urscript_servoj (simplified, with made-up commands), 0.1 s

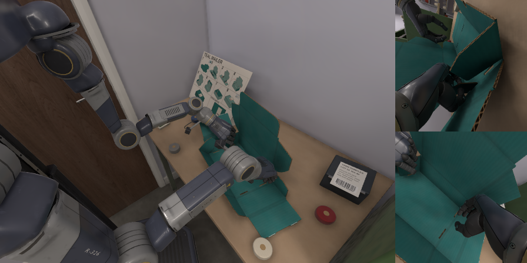R joints -2 21 -20 77 11 -59 0, 542 -36 79, -2 6 -100, 93 37 1, 19, tips 15 33 123, 21 64 124, 4 69 124, -12 69 122, -28 71 109. L joints -5 13 25 72 46 -62 -123, 546 203 36, 58 9 -81, -24 97 -7, 0, tips 16 -37 106, 20 -51 105, 6 -47 61, -10 -43 56, -22 -42 51. Torso joints 675. Base. Camera 330 -366 649, 9 74 -66, 97 -22 -12
right: servoj([-0.0326, 0.3711, -0.3469, 1.3384, 0.1857, -1.0370, 0.0039])
right: rq_move(205)
right: set_thumb([0.015, 0.033, 0.123])
right: set_index([0.021, 0.064, 0.124])
right: set_middle([0.004, 0.069, 0.124])
right: set_ring([-0.012, 0.069, 0.122])
right: set_little([-0.028, 0.071, 0.109])
left: servoj([-0.0789, 0.2238, 0.4369, 1.2530, 0.7961, -1.0821, -2.1536])
left: rq_move(255)
left: set_thumb([0.016, -0.037, 0.106])
left: set_index([0.020, -0.051, 0.105])
left: set_middle([0.006, -0.047, 0.061])
left: set_ring([-0.010, -0.043, 0.056])
left: set_little([-0.022, -0.042, 0.051])
set_torso([0.675])
set_base([0.000, 0.000, 0.0000])

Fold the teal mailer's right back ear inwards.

right: servoj([0.0240, 0.3092, -0.3038, 1.3916, 0.1634, -0.9381, 0.0208])
right: rq_move(181)
right: set_thumb([0.015, 0.025, 0.125])
right: set_index([0.021, 0.068, 0.125])
right: set_middle([0.004, 0.069, 0.125])
left: servoj([-0.0709, 0.2366, 0.4405, 1.2088, 0.7970, -1.0763, -2.1746])
left: set_thumb([0.020, -0.053, 0.096])
left: set_index([0.022, -0.040, 0.098])
left: set_middle([0.006, -0.046, 0.063])
left: set_little([-0.021, -0.041, 0.052])
set_base([0.000, 0.000, -0.0002])
